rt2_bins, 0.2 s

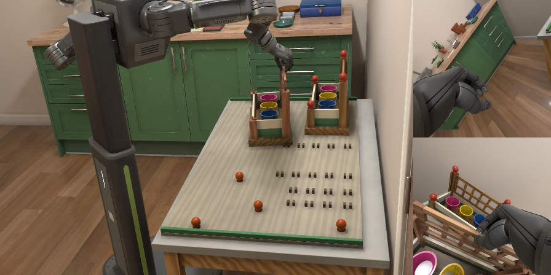R 583 -168 268, 17 19 -97, 73 -68 0, 4, tips 12 29 104, 17 44 105, 3 46 105, -8 34 55, -18 33 50. L 241 495 248, -1 3 -100, -90 -43 0, 16, tips 12 -25 105, 20 -53 106, 5 -54 105, -8 -34 56, -18 -33 50. Base. Camera -662 -1671 910, 45 79 -43, 84 -54 -10

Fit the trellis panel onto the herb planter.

0 128 128 113 128 128 128 255 128 128 128 128 128 128 128 128 128 128 128 128 128 128 128 128 128 128 128 128 128 206 128 128 128 128 128 128 128 128 128 128 128 128 128 128 128 128 128 128
